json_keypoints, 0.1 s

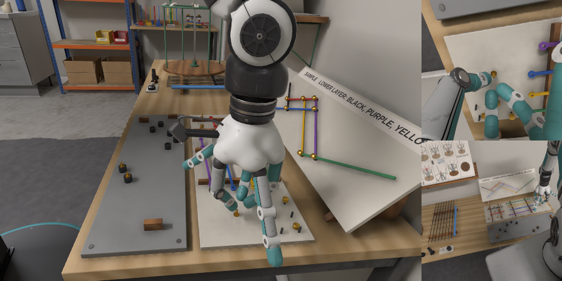R 573 -321 39, 0 0 -100, 97 26 0, 12, tips 0 -14 147, 111 -36 131, 9 11 146, -8 11 146, -111 -36 131. Camera 425 -589 320, 29 82 -49, 95 -31 4
{"arm": {"points": [573.5, -320.9, 159.2, 557.7, -324.7, 39.3, 588.3, -316.4, 39.2], "thumb": [0.0, -14.2, 146.6], "index": [111.3, -36.5, 130.6], "middle": [8.7, 10.8, 146.3], "ring": [-8.2, 10.8, 146.1], "little": [-111.2, -36.4, 130.7]}}

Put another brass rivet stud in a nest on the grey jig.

{"arm": {"points": [573.2, -319.3, 150.7, 557.6, -323.1, 30.8, 588.0, -314.9, 30.7], "thumb": [0.0, -14.3, 146.6], "index": [112.5, -37.0, 129.4], "middle": [8.7, 10.9, 146.3], "ring": [-8.4, 11.1, 146.3], "little": [-113.2, -36.9, 128.6]}}
